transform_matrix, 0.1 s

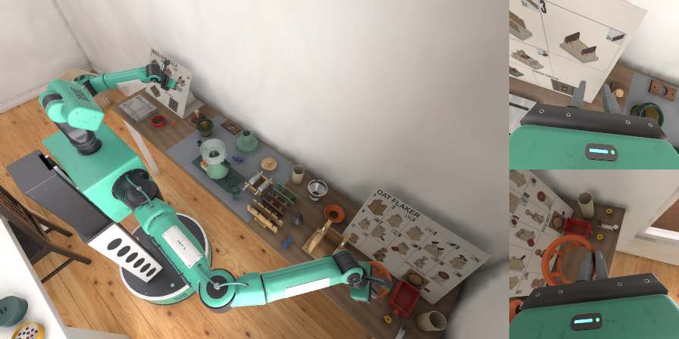R 398 -995 218, 26 -58 -77, -91 -42 0, 7. L 640 388 198, 54 9 -83, 18 -98 1, 32. Base. Camera 16 -826 1158, 42 40 -81, 68 -73 -1
right matrix: 0.323 -0.910 0.262 0.398 -0.703 -0.416 -0.578 -0.995 0.634 0.002 -0.773 0.218; gripper: 0.007
left matrix: 0.819 0.181 0.545 0.640 0.158 -0.983 0.088 0.388 0.552 0.014 -0.834 0.198; gripper: 0.032
base: 0.000 0.000 0.000

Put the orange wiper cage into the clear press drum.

right matrix: 0.390 -0.863 0.322 0.408 -0.666 -0.506 -0.548 -0.971 0.635 -0.001 -0.772 0.266; gripper: 0.000
left matrix: 0.821 0.060 0.567 0.635 0.055 -0.998 0.026 0.340 0.568 0.010 -0.823 0.176
